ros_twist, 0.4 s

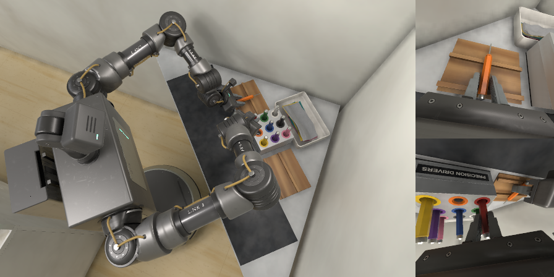R 608 40 933, 63 31 -71, -45 89 0, 16. L 615 181 838, 71 -1 -71, -1 -100 0, 25. Base. Camera 308 -351 1969, 8 35 -93, 93 -37 -6

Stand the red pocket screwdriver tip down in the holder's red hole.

right_twist: {linear: {x: -0.002, y: 0.000, z: -0.010}, angular: {x: 0.00, y: 0.00, z: 0.00}}
right_gripper: {position: 0.010}
left_twist: {linear: {x: -0.001, y: 0.000, z: 0.000}, angular: {x: 0.00, y: 0.00, z: 0.00}}
left_gripper: {position: 0.025}
cmd_vel: {linear: {x: 0.000, y: 0.000}, angular: {z: 0.000}}
